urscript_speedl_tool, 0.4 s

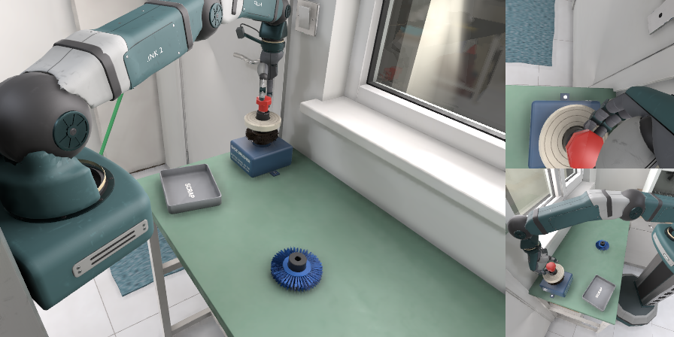R 43 415 997, -9 80 -60, 12 60 79, 57, tips 15 11 124, 21 83 125, 4 83 125. Camera 625, 2 55 84, 100 -3 0

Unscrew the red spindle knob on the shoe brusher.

speedl(in_tool([-0.005, 0.002, 0.000, -0.01, 1.34, 1.78]), a=5)
rq_move(103)
set_thumb([0.000, 0.000, 0.000])
set_index([0.000, 0.000, 0.000])
set_middle([0.000, 0.000, 0.000])
